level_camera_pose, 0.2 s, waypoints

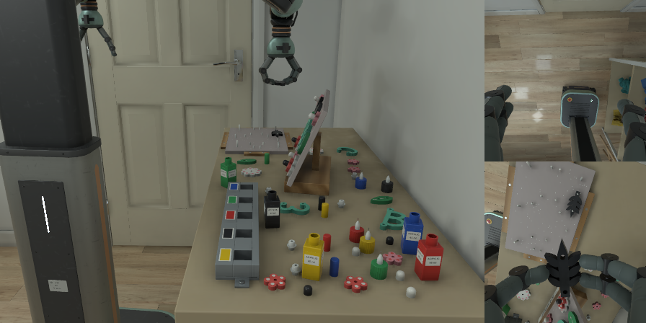R 120 216 1355, -1 100 0, 95 1 31, 32, tips 0 -26 129, 12 23 130, -12 23 130. L -552 133 1612, 0 100 0, 99 0 -10, 126, tips 0 75 145, 12 -74 147, -12 -74 147. Base. Camera 420, 0 33 94, 100 0 0
R530554589499600500595501531032t500500500i500500500m500500500 L362533653500600500599500490126t500500500i500500500m500500500 B500500500

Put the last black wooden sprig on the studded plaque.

R530569588500600500599500517018t500504499i500497499m500497499 B500500501
